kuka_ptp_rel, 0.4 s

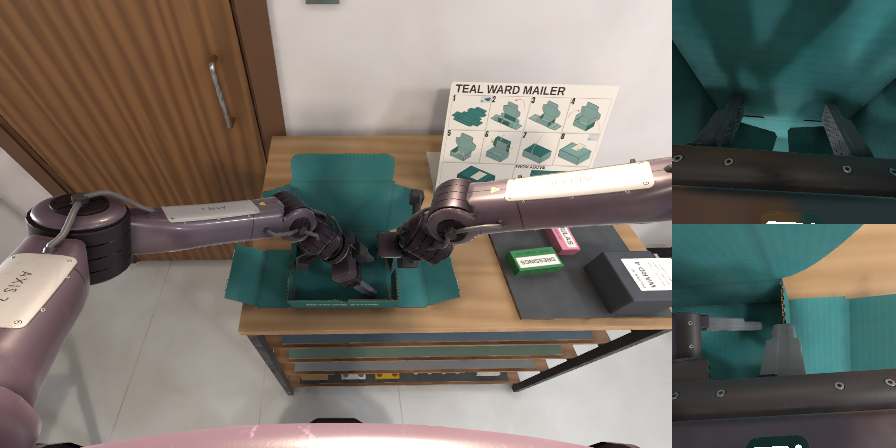R joints 95 37 -126 108 -40 -29 -29, 512 -131 83, 47 9 -88, 5 -100 -7, 0. L joints 69 18 -105 75 -35 7 55, 484 -79 18, 0 -59 -81, 100 0 0, 78. Torso joints 843. Base. Head 0 53. Camera 125 0 687, 61 0 -80, 0 -100 0

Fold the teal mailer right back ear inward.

R: PTP_REL {A1 0.05, A2 -0.03, A3 0.05, A4 0.17, A5 -0.16, A6 -0.13, A7 0.18}
R: GRIP(0.3)
L: PTP_REL {A1 2.32, A2 2.65, A3 0.43, A4 4.52, A5 -1.59, A6 -1.22, A7 -0.12}
L: GRIP(77.7)
